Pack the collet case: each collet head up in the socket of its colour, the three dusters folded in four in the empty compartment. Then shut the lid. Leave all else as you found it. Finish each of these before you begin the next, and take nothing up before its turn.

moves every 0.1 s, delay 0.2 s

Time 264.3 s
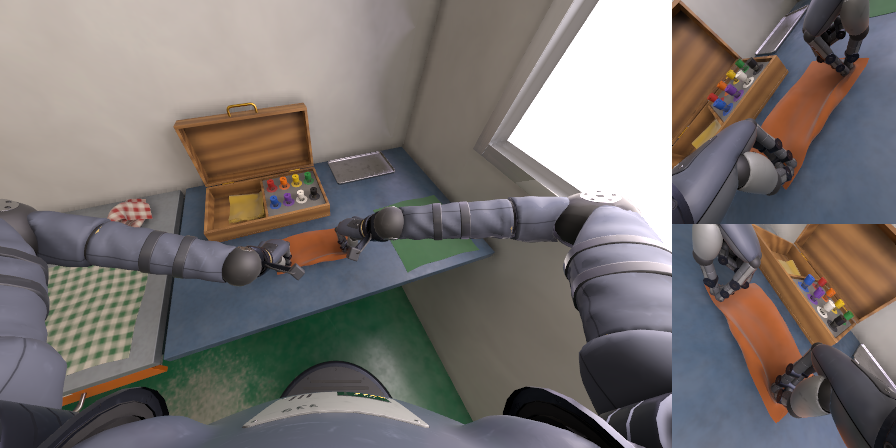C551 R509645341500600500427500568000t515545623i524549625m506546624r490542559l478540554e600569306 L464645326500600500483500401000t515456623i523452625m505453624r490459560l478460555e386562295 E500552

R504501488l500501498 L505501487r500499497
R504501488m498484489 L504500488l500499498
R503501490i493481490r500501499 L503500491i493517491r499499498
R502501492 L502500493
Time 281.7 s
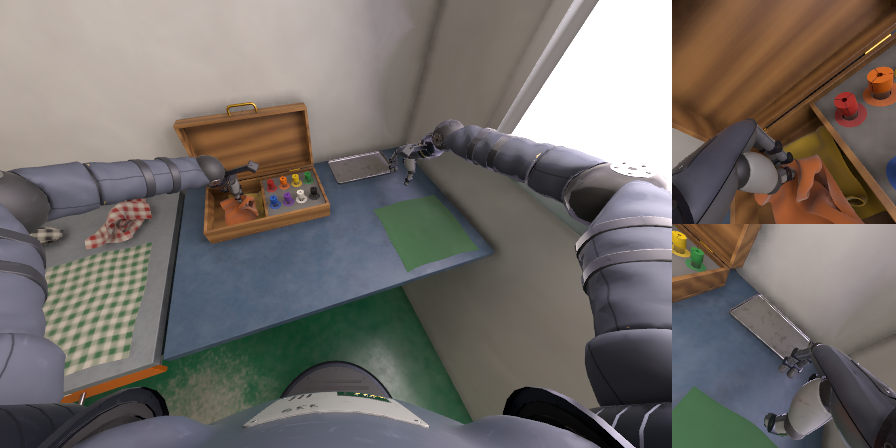C551 R554623401500600500459500591058t515511624i523583626m506583625r490540566l478540559e598557309 L417636388500600500532500405000t514461625i524452625m506450626r490457556l478458551e390553300 E500552

hold
hold
Lt506460478
L499499501t504472487i496508496m499509493r500501502l500501501
L499499502t502498497i500491501m500491498r500500504l501501503
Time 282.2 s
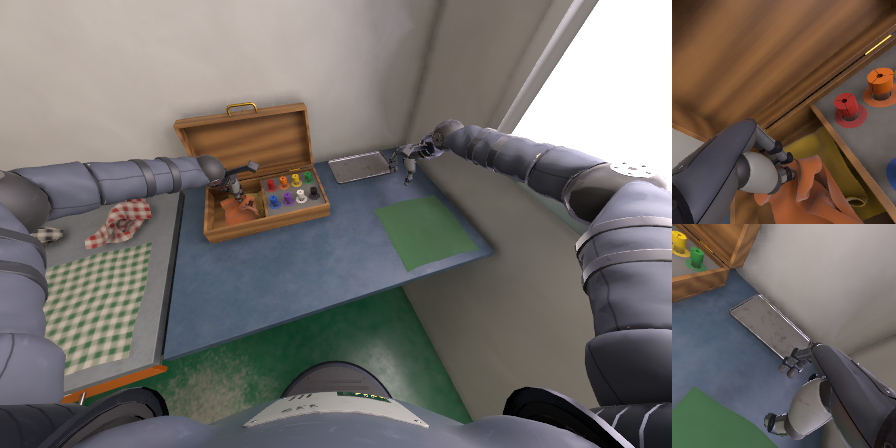C551 R554623401500600500459500591058t515511624i523583626m506583625r490540566l478540559e598557309 L418636388500600500532500405000t514461625i524452625m506450626r490457556l478458551e390553300 E500552

L499499502t501517500i500478501m500483500r500502507l501503506
L499498502t501522500i501477500m500478500l501502507
L500498503t500521501i499481499m500482501
L500498503t500509500i499492499m500492500r500500502
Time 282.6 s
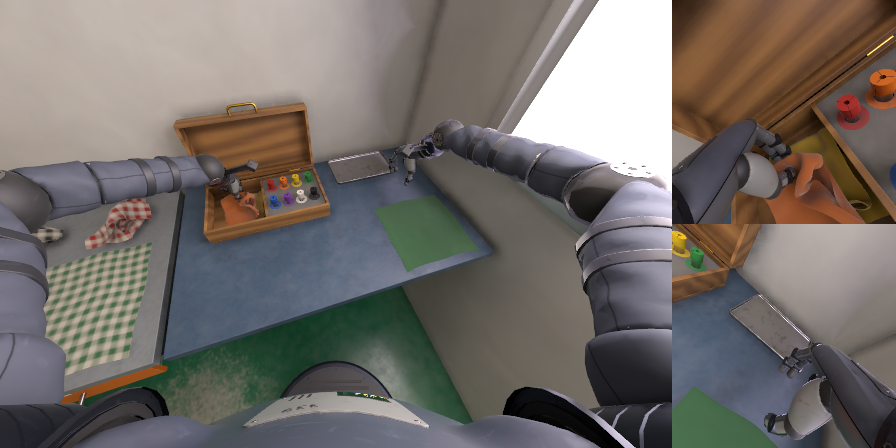C551 R554623401500600500459500591058t515511624i523583626m506583625r490540566l478540559e598557309 L417636389500600500532500405022t515472624i524434626m506435625r490459562l479461556e391553300 E500552

L500498502t500501500i499499500r500500502l500500501
L499498502i500501500r500500502l500500501
L499498502
L499498502r500501501
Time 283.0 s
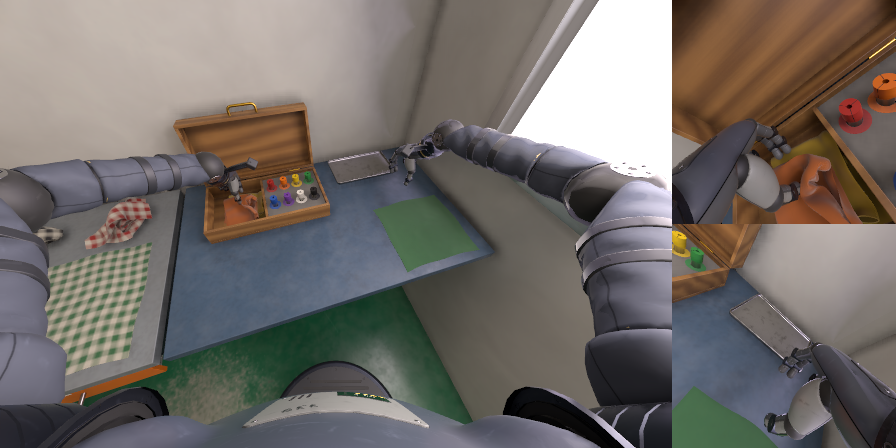C551 R554623401500600500459500591058t515511624i523583626m506583625r490540566l478540559e598557309 L417635390500600500532500405038t516480624i523426625m506427625r490459565l478461559e391553301 E500552

L499497501
L500498500
hold
hold
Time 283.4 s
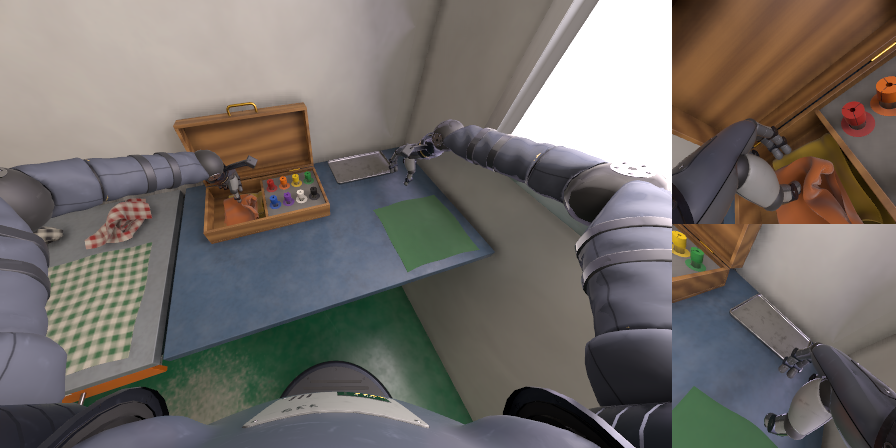C551 R554623401500600500459500591058t515511624i523583626m506583625r490540566l478540559e598557309 L417634390500600500532500405038t516480624i523427625m506427625r490460566l478461560e391553301 E500552

L500497500
L500494499
L499490498
L498487496
L498486493e494488494
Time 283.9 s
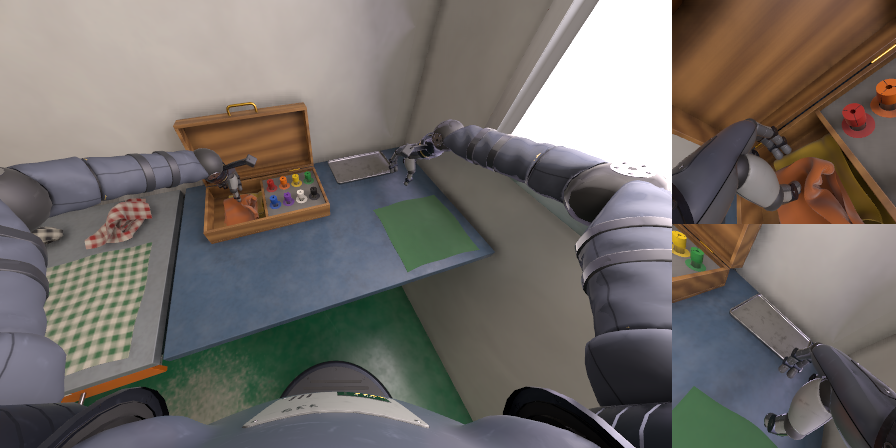C551 R554623401500600500459500591058t515511624i523583626m506583625r490540566l478540559e598557309 L417633390500600500532500405038t516480624i523427625m506427625r490460566l478461560e391552300 E500552

L497486491e492488492
L498488490
L498490491
L498493493
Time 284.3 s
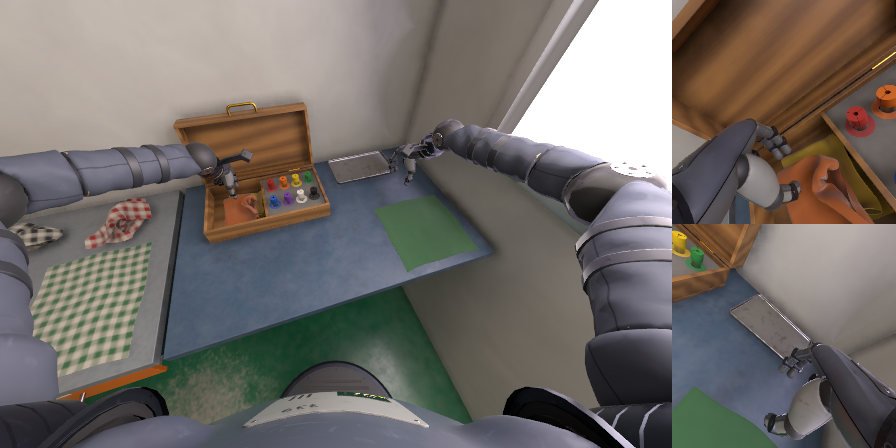C551 R554623401500600500459500591058t515511624i523583626m506583625r490540566l478540559e598557309 L416627388500600500532500405038t516480624i523427625m506427625r490460566l478461560e388548298 E500552

L499495495
hold
hold
L500500500
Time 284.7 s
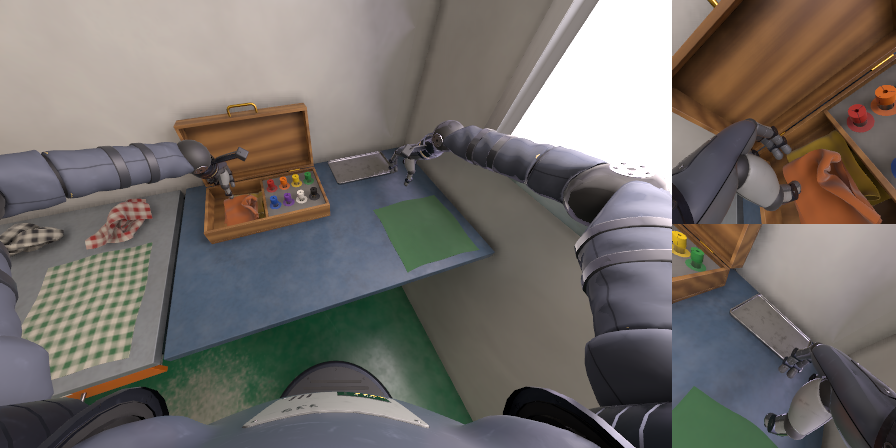C551 R554624401500600500459500591058t515511624i523583626m506583625r490540566l478540559e598558309 L415624384500600500532500405038t516480624i523427625m506427625r490460566l478461560e385547295 E500552

hold
Lt499496500i500504500m500504500
L500502499t499490500i500511500m500511500
L500505497t500490499i500504500m500504499r500500499l500500499
L500509496t500498500i500502500m500502500r500500501l501500500
L499511495t500497499i500502499m500502499r500499500
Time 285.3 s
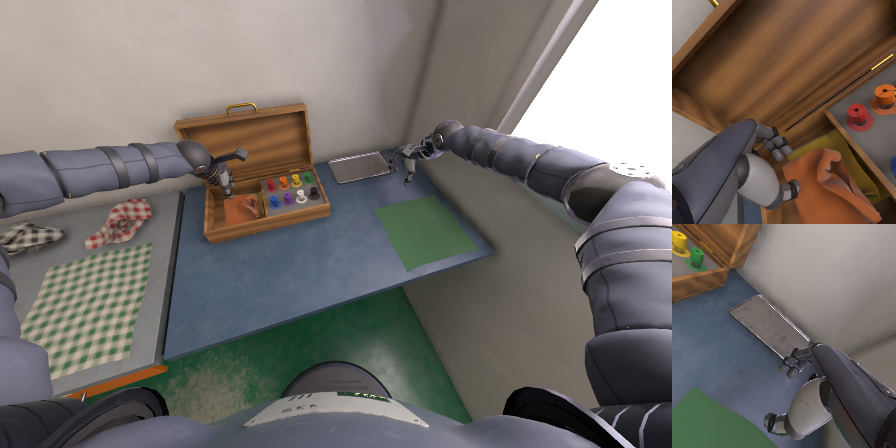C551 R554624401500600500459500591058t515511624i523583626m506583625r490540566l478540559e598558309 L415625384500600500532500405025t515474624i524433625m506433625r490460566l478461560e385547295 E500552

L499512494t501485495i499510497m500510497r500499498l500500499
L500514493t500499500i500502500m500502500r500499500l500500501
L501515494t501494499i500502500m500502500r500501500l500500499
L502515496t502486495i499506498m499506498r500500498l500499498
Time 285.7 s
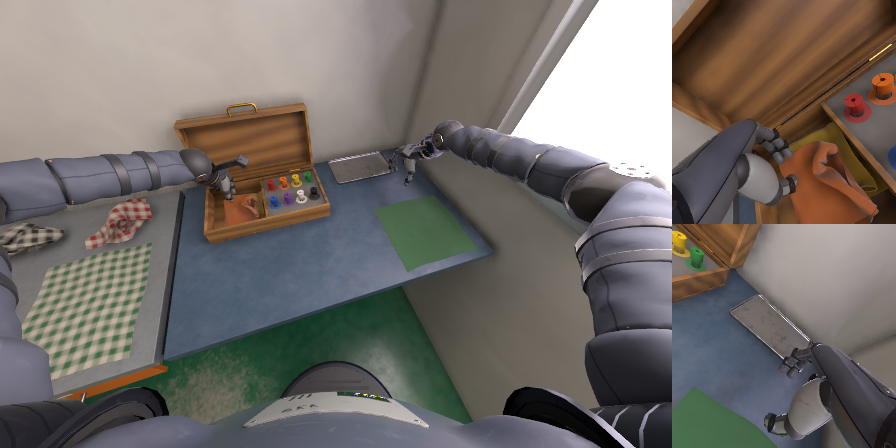C551 R554624401500600500459500591058t515511624i523583626m506583625r490540566l478540559e598558309 L415630382500600500532500405010t515464622i523439624m506439623r490459565l479461559e384550294 E500552

L504515499t500501500i500499500m500501500r500500501l501500500
L506514501t500494498i500504499m500505499r500500499l500500499
L510510503t498513505i501495503m500495503r500500502l500500502e508502508
L513505505t499509503l500500501
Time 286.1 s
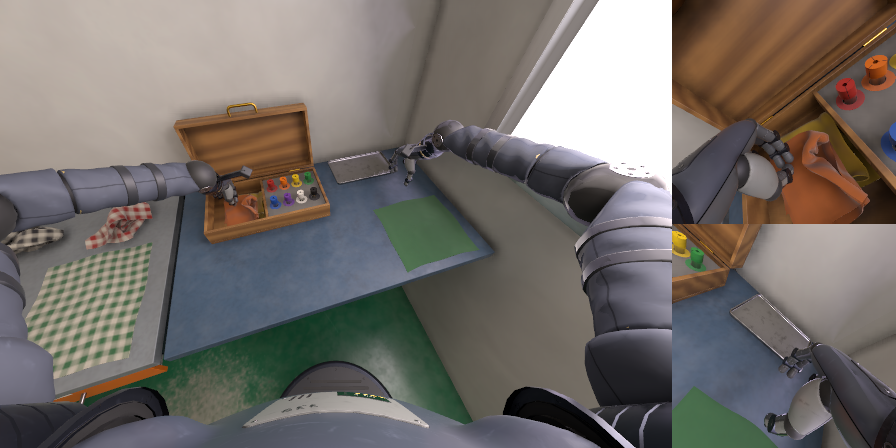C551 R554624401500600500459500591058t515511624i523583626m506583625r490540566l478540559e598558309 L416636381500600500532500405002t516459621i523440623m506441623r490460565l479461558e386553295 E500552

L515501506
L515501505i500499500
L515501505
L515501506
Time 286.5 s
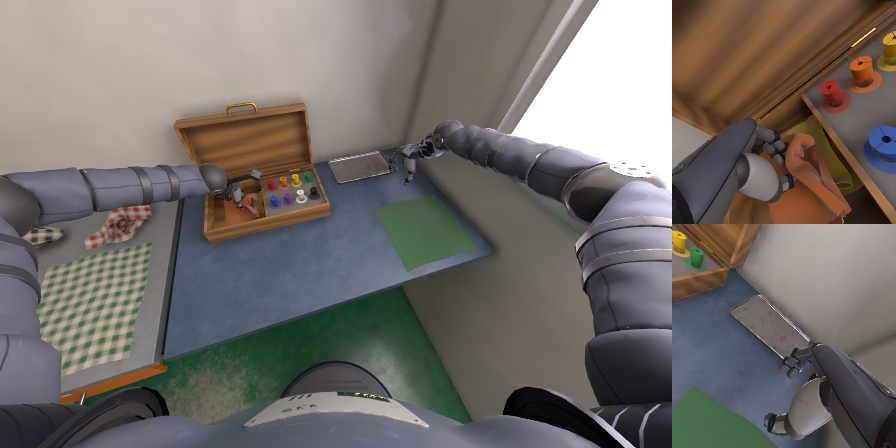C551 R554623401500600500459500591058t515511624i523583626m506583625r490540566l478540559e598557309 L421638382500600500532500405015t515468624i524437626m506438625r490460566l479461559e389553298 E500552

L514501506
L512501505
L510501504
L507501503
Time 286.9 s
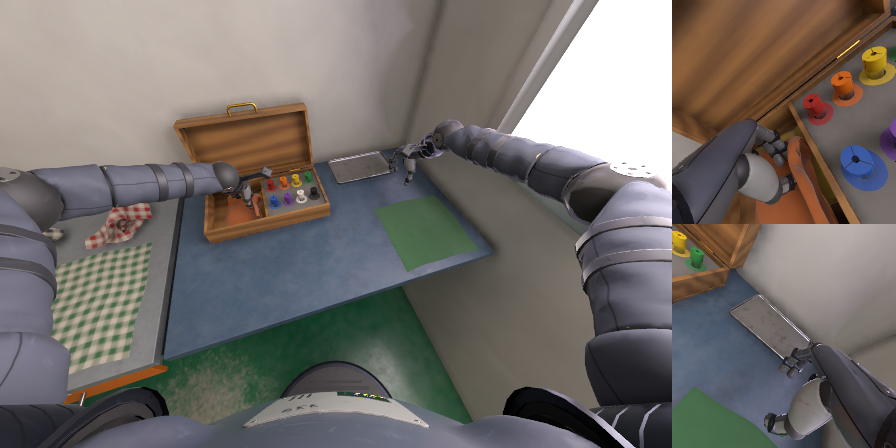C551 R554623401500600500459500591058t515511624i523583626m506583625r490540566l478540559e598557309 L428639385500600500532500405016t515469624i523437625m506437626r490459566l479461560e394555303 E500552

L504500502
hold
hold
hold
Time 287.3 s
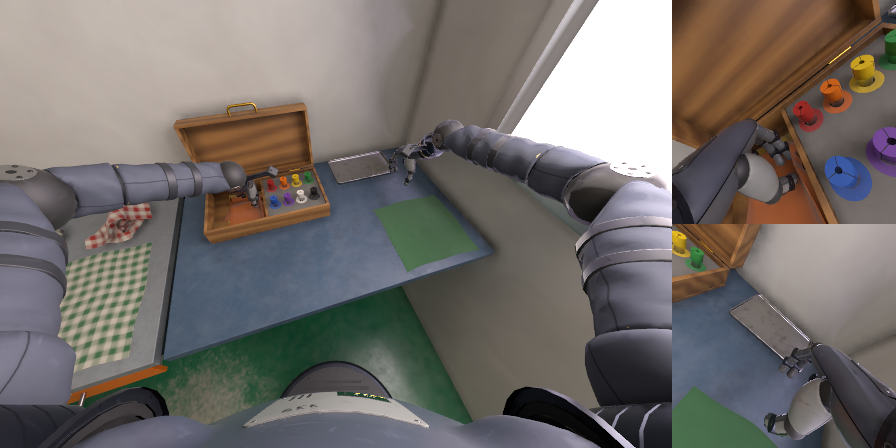C551 R554623401500600500459500591058t515511624i523583626m506583625r490540566l478540559e598557309 L430639386500600500532500405016t515469624i523437625m506437626r490459566l479461560e395555304 E500552

L500496500
L500492499
L499488499e497490498
L499484499t500504500i500496500m500496500
L497481497t500513500i500488500m500487500
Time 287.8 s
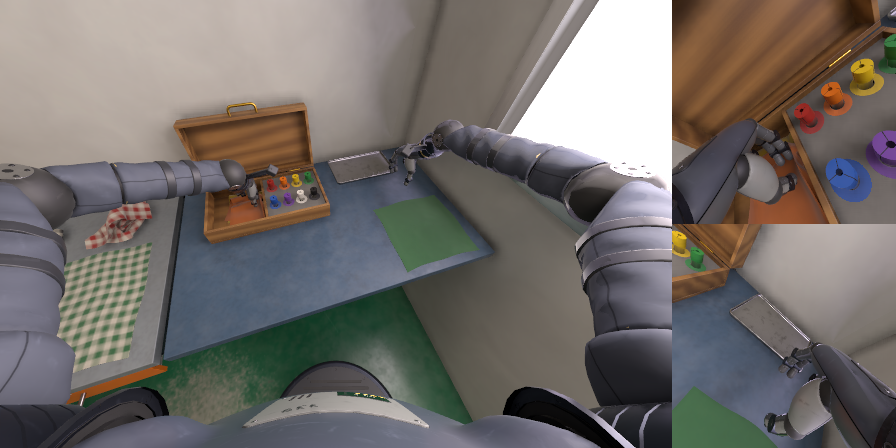C551 R554623401500600500459500591058t515511624i523583626m506583625r490540566l478540559e598558309 L430637386500600500532500405016t515469624i523437625m506437626r490459566l479461560e395553303 E500552

L493480494t500520500i500481500m500480500
L489480492i500484500
L488482491
L489485492
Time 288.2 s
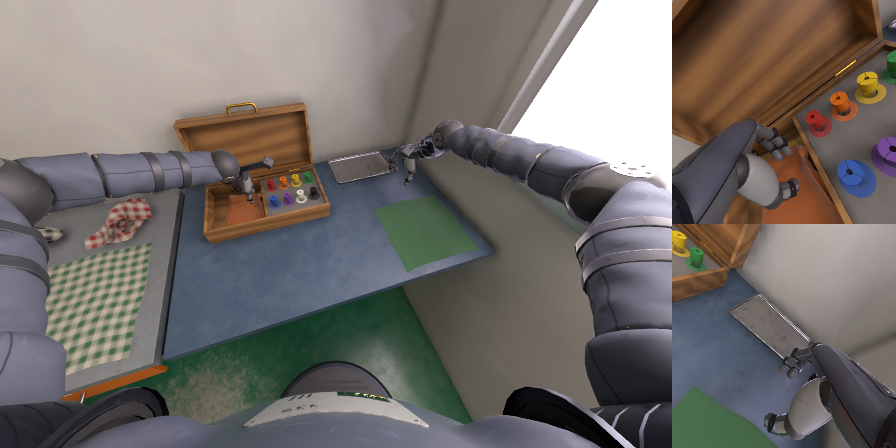C551 R554623401500600500459500591058t515511624i523583626m506583625r490540566l478540559e598557309 L428629384500600500532500405046t515483624i523423626m506422626r490459566l479461560e390549300 E500552

L491489493
L493492495
L496494496
L498497498
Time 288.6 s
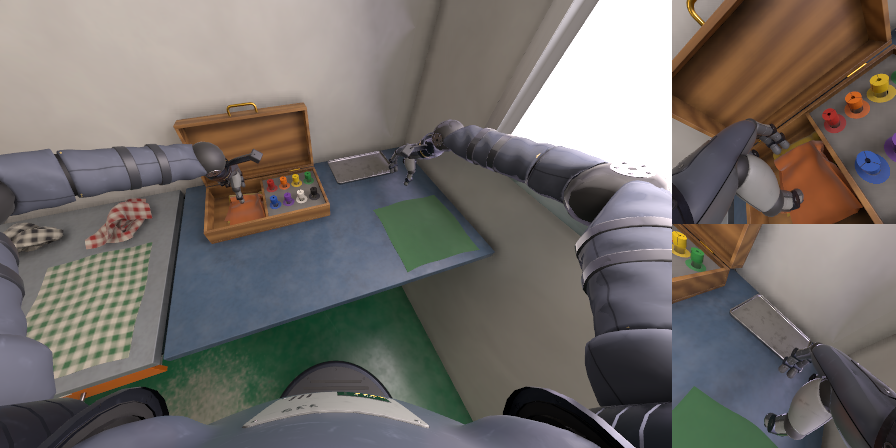C551 R554623401500600500459500591058t515511624i523583626m506583625r490540566l478540559e598557309 L424623381500600500532500405057t515489624i523417625m506417626r490459566l479461560e386546296 E500552

L499499499
hold
hold
L505500497t500496500i500504500m500505500
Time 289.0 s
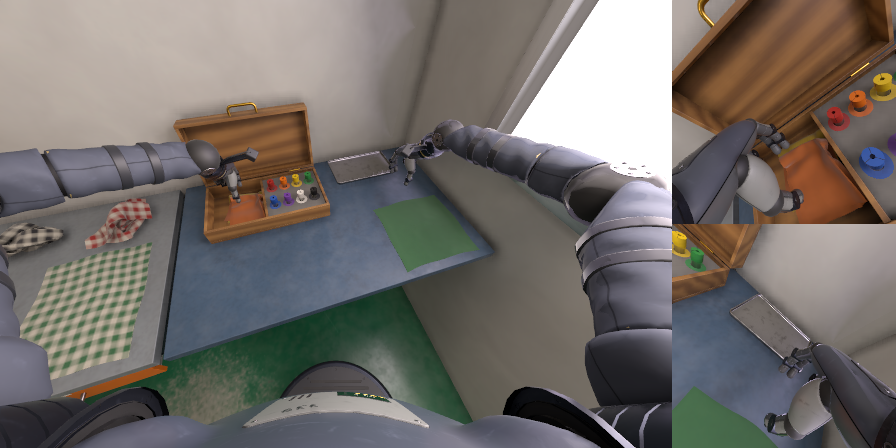C551 R554623401500600500459500591058t515511624i523583626m506583625r490540566l478540559e598557309 L423622380500600500532500405057t515490624i523417625m506417626r490459566l479461560e385546295 E500552

L512499493500501500500t501491500m500504499r500500499e502497502
L518499489500502500500t500496500i500503500m500503500r500501500e503494502
L523498486500502500500t501491499i500504499m500504499r500500499l500500499
L529498482500502500500t500502500i500501500m500501500r500500501l501500500
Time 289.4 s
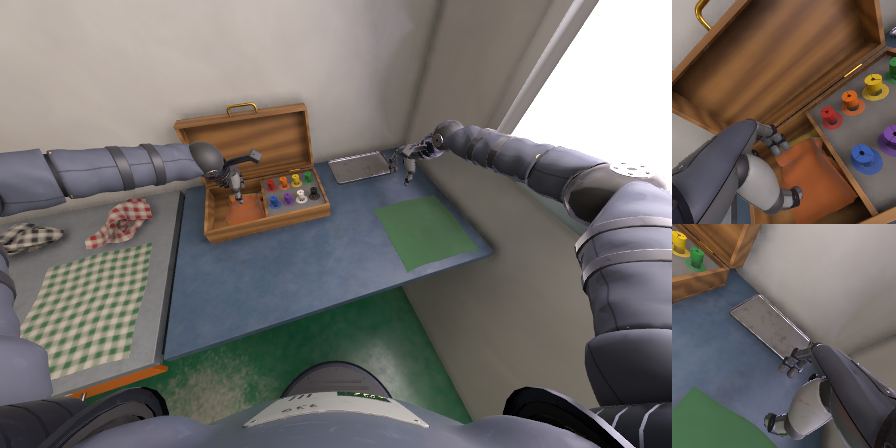C551 R554623401500600500459500591058t515511624i523583626m506583625r490540566l478540559e598557309 L427622378500600500531500405048t515483624i523421625m506421625r490460566l479461560e386545295 E500552

L534498480500502500500l501500500
L538499477499503500500l500500501
L541498476500504500500e511497510
L543498475500503500500e515497513
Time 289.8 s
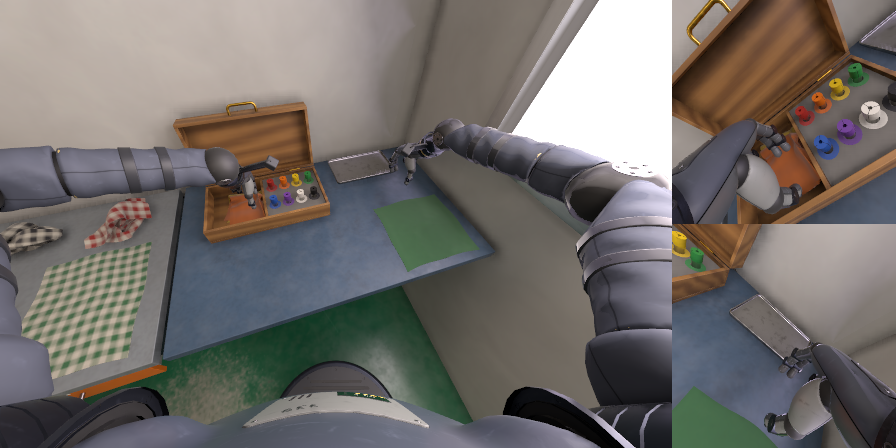C551 R554623401500600500459500591058t515511624i523583626m506583625r490540566l478540559e599557309 L442620369500600500527500404048t515485624i524422625m506422625r490460566l479461560e389544298 E500552

L543499475499503500500e519496515
L544502479499503500500
L546504485500503500500
L548507491500503500500
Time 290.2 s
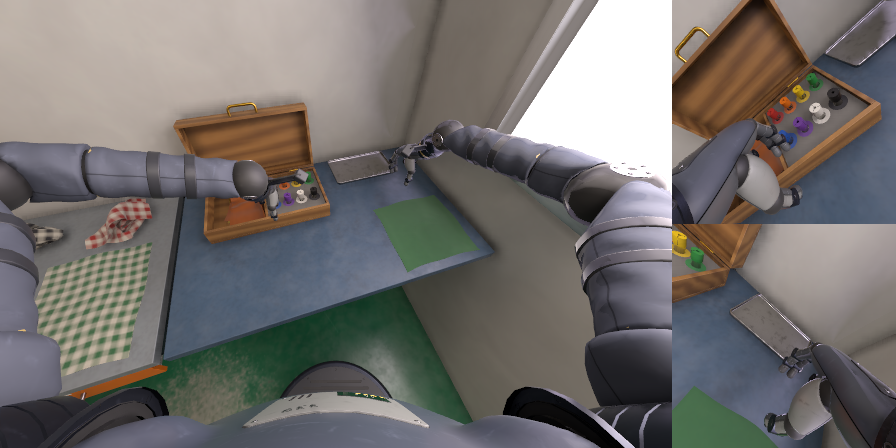C551 R554623401500600500459500591058t515511624i523583626m506583625r490540566l478540559e598557309 L460621359500600500523500403048t515485624i524422625m506422625r490460566l479461560e397543304 E500552

L549508496500503500500e539505522
L549509497500503500500e541505520
L548509497500503500500e540508517
L548509496e540509514
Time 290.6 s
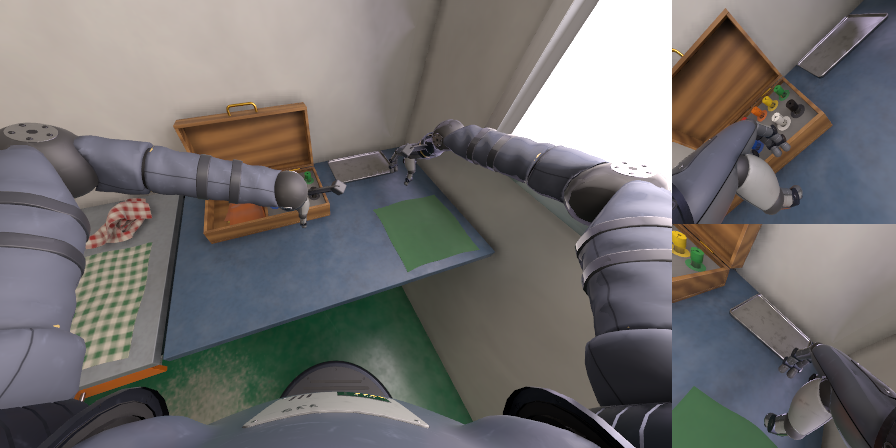C551 R554623401500600500459500591058t515511624i523583626m506583625r490540566l478540559e598557309 L482624356500600500518500402048t515485624i524422625m506422625r490460566l479461560e413546313 E500552

L548509496500502499500e543509512
L548509496500503500500
L549508497500503500500
L549510496500503500500
